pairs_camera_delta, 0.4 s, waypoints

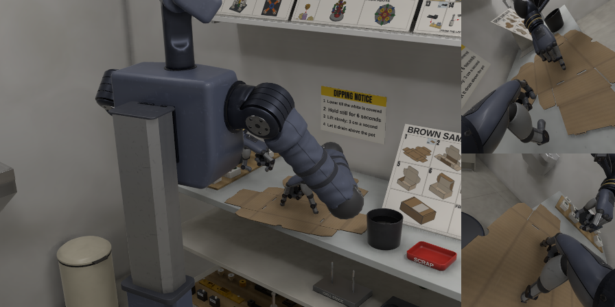R 217 171 1959, 5 93 36, -83 -16 53, 73, tips 15 -14 122, 15 105 124, 6 44 74, -10 40 66, -21 39 60. L 96 65 2109, 12 94 32, -92 -1 38, 30, tips 16 -16 107, 16 -79 107, 6 -44 75, -10 -40 66, -22 -39 60. Base. Camera 878, -4 -93 -36

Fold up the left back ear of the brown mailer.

R: position x=-11 y=+7 z=+10 rotation rx=-0.2 ry=+0.1 rz=-0.1 grip=-15 thumb thumb_x=+1 thumb_y=+5 thumb_z=+2 index index_x=+0 index_y=+1 index_z=+0 middle middle_x=+0 middle_y=+0 middle_z=+0 ring ring_x=+0 ring_y=+0 ring_z=+0 little little_x=+0 little_y=+0 little_z=+1 | L: position x=+0 y=+0 z=+1 rotation rx=-0.1 ry=+0.0 rz=+0.0 grip=+1 thumb thumb_x=+0 thumb_y=-1 thumb_z=+0 index index_x=+0 index_y=+0 index_z=+0 middle middle_x=+0 middle_y=+0 middle_z=+0 ring ring_x=+0 ring_y=+0 ring_z=+0 little little_x=+0 little_y=+0 little_z=+0 | base forward=+0 left=+0 turn_left=+0.0
